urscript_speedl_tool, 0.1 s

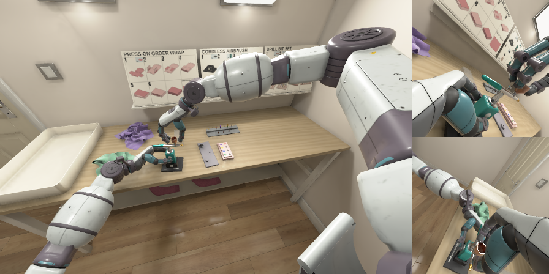R -151 417 486, 0 100 0, -100 0 2, 37, tips 21 29 153, 30 87 155, 5 87 155. L -192 540 486, 96 26 5, 5 0 -100, 30, tips 21 -33 153, 29 -83 155, 5 -83 154. Camera 609, 0 64 77, 100 0 0

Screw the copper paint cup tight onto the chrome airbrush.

speedl(in_tool([-0.003, 0.003, 0.003, 0.02, 0.01, -1.20]), a=5) # right
rq_move(176) # right
set_thumb([0.000, 0.000, 0.000]) # right
set_index([0.000, 0.000, 0.000]) # right
set_middle([0.000, 0.000, 0.000]) # right
speedl(in_tool([0.000, 0.001, -0.001, 0.00, 0.00, 0.00]), a=5) # left
rq_move(222) # left
set_thumb([0.000, 0.000, 0.000]) # left
set_index([0.000, 0.000, 0.000]) # left
set_middle([0.000, 0.000, 0.000]) # left
